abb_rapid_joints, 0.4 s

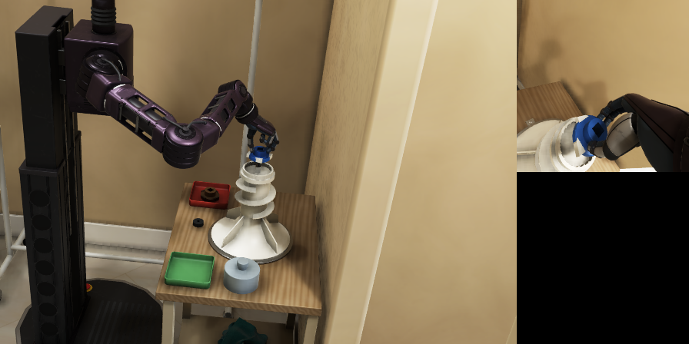R joints 72 40 -74 117 -131 80 -123, 503 -63 311, 0 0 -100, 96 28 0, 32, tips 13 17 105, 20 62 106, 5 61 105, -8 36 47, -18 35 43. Torso joints 726. Base. Camera 472 -1764 1208, 2 87 -50, 99 4 10
MoveAbsJ [72.5,40.3,-73.7,117.0,-130.8,79.8,-122.6], vmax, fine, tool0;
g_MoveTo 31.6;
Set_thumb [13.1,17.1,104.6];
Set_index [20.4,62.1,105.8];
Set_middle [5.3,60.6,104.9];
Set_ring [-8.3,36.1,47.0];
Set_little [-18.1,34.7,42.6];
Set_torso [725.6];
Set_base [0.0,0.0,0.0];

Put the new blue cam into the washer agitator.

MoveAbsJ [75.0,41.5,-81.5,116.5,-132.7,74.4,-118.4], vmax, fine, tool0;
g_MoveTo 16.4;
Set_thumb [14.5,29.6,102.4];
Set_index [19.3,54.0,104.5];
Set_middle [5.3,56.5,103.8];
Set_ring [-8.6,35.5,46.6];
Set_little [-17.8,34.7,42.5];
